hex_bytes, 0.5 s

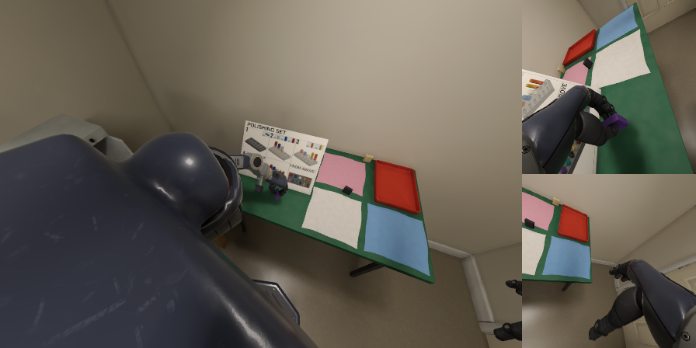R 485 428 0, 0 100 0, 79 0 62, 96, tips 15 -12 123, 21 106 124, 4 106 125, -13 107 122, -28 104 102. L 77 708 437, 0 100 0, -100 0 -1, 9, tips 15 -35 124, 24 -59 125, 7 -59 126, -10 -43 56, -22 -42 51. Base. Head 52 52. Camera 805, 0 79 61, 100 0 0

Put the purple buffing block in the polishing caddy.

80080080080080080000080080080080080080080080080080080080080080080079689D5A97FF7FC8E0FFF800800800800800800800800800800800800800800800800800800800800
